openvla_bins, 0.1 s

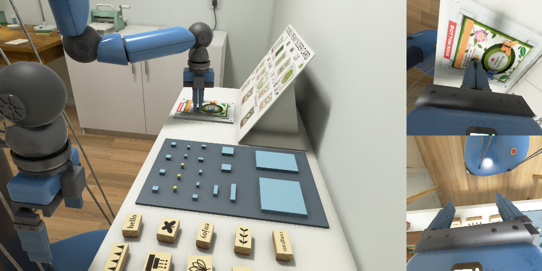R -228 141 440, -12 85 52, 6 -51 86, 94. L -18 -98 926, -4 86 51, 100 1 5, 6. Base. Camera 1226, 4 -86 -52

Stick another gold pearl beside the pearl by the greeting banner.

128 128 128 128 128 128 255 128 129 128 128 128 128 1 128 128 128
